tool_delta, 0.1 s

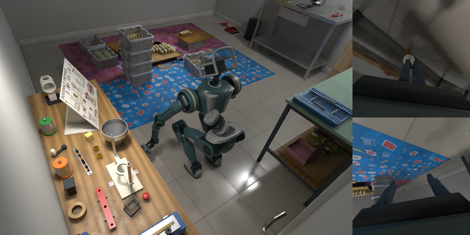R 226 1451 1879, -72 66 21, -28 0 -96, 80. L -200 1636 1206, -63 46 -62, 78 37 -51, 9. Base. Camera 1790, 6 68 73, 100 -8 0

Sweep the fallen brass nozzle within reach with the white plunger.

R500500500 L490541518507499515491 B500500500
